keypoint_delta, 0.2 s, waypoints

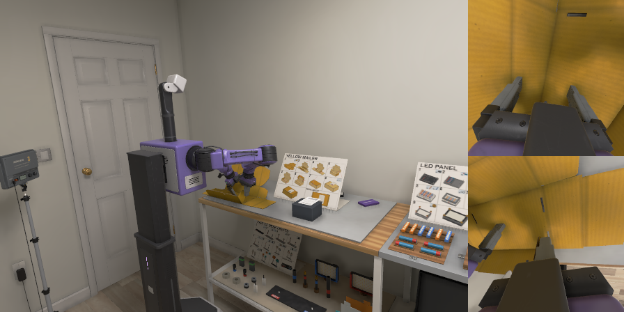R 41 589 1716, -12 97 22, 72 24 -65, 0. L -7 607 1869, 38 87 31, -59 49 -64, 93. Base. Camera 655, -1 20 98, 100 6 0

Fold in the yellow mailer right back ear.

R533477484489491518489495519 L499507500500503500504496505 B500500500
